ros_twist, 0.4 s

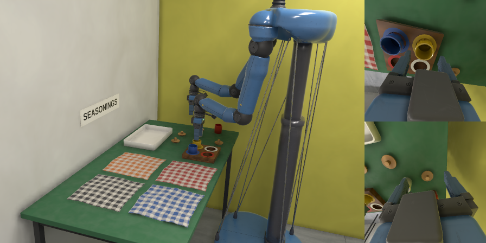R 539 -346 939, 0 0 -100, 0 -100 0, 94. L 406 13 898, 1 0 -100, 1 -100 0, 72. Base. Camera -34 1864 1614, 27 -91 -31, -95 -29 4

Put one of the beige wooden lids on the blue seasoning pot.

right_twist: {linear: {x: 0.000, y: 0.000, z: 0.000}, angular: {x: 0.00, y: 0.00, z: 0.00}}
right_gripper: {position: 0.094}
left_twist: {linear: {x: -0.093, y: -0.137, z: 0.018}, angular: {x: -0.01, y: 0.01, z: 0.00}}
left_gripper: {position: 0.059}
cmd_vel: {linear: {x: 0.000, y: 0.000}, angular: {z: 0.000}}
